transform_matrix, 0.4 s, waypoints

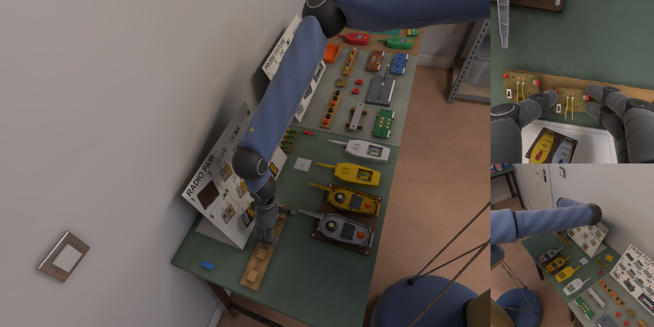R 706 -67 40, 0 -3 -100, 10 99 -3, 42, tips 0 -33 177, 15 31 178, -15 31 178. Base. Camera 541 371 979, 26 -57 -78, -96 -24 -15
matrix: -0.995 0.103 -0.004 0.706 0.103 0.994 -0.027 -0.067 0.001 -0.027 -1.000 0.040; gripper: 0.042; thumb: 0.000 -0.033 0.177; index: 0.015 0.031 0.178; middle: -0.015 0.031 0.178
base: 0.000 0.000 0.000

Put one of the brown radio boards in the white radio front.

matrix: -0.995 0.103 -0.004 0.706 0.103 0.994 -0.026 -0.067 0.001 -0.027 -1.000 0.039; gripper: 0.019; thumb: 0.000 -0.029 0.177; index: 0.015 0.024 0.178; middle: -0.015 0.025 0.178
